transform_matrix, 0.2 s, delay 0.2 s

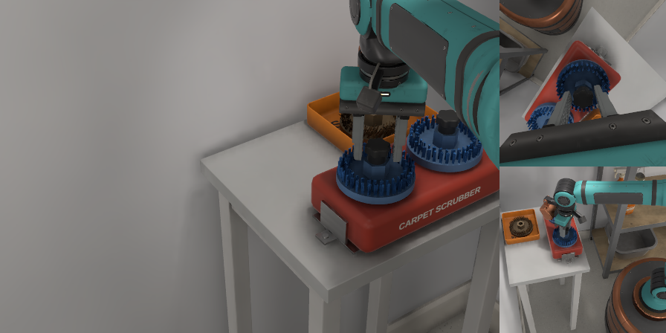R 550 -189 123, 0 0 -100, 60 80 0, 43. Camera -140 375 753, 71 -37 -60, -49 -87 -3
matrix: -0.803 0.596 0.004 0.550 0.596 0.803 -0.002 -0.189 -0.004 0.001 -1.000 0.123; gripper: 0.043

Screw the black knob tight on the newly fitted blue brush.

matrix: -0.802 0.597 0.002 0.550 0.597 0.802 0.000 -0.189 -0.001 0.001 -1.000 0.124; gripper: 0.018
